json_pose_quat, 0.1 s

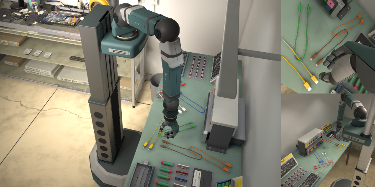R 343 -263 121, -56 -2 -83, 83 -4 -56, 20, tips 15 29 124, 21 64 125, 4 64 125. Base. Camera 460 -1149 1255, -19 70 -69, 96 27 0
{"arm": {"position": [0.343, -0.263, 0.121], "rotation": [0.194, -0.688, -0.664, 0.219], "gripper": 0.020, "thumb": [0.015, 0.029, 0.124], "index": [0.021, 0.064, 0.125], "middle": [0.004, 0.064, 0.125]}, "base": [0.000, 0.000, 0.000]}

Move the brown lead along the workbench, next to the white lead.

{"arm": {"position": [0.348, -0.287, 0.076], "rotation": [0.219, -0.702, -0.643, 0.213], "index": [0.021, 0.064, 0.126]}}
